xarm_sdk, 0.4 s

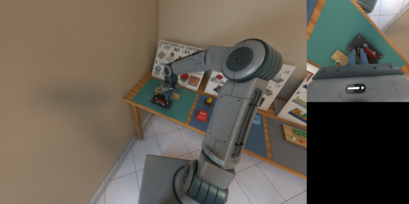R 528 127 70, -1 -1 -100, -44 90 0, 13. Base. Camera 1 160 635, 64 8 -76, 13 -99 0
arm.set_servo_cartesian([528.2, 126.6, 70.3, -179.9, -0.7, -153.9])
arm.set_gripper_position(98)
base.move(0.0, 0.0, 0.0)

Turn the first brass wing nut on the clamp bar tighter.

arm.set_servo_cartesian([528.1, 126.4, 70.1, -180.0, -0.8, -167.2])
arm.set_gripper_position(0)
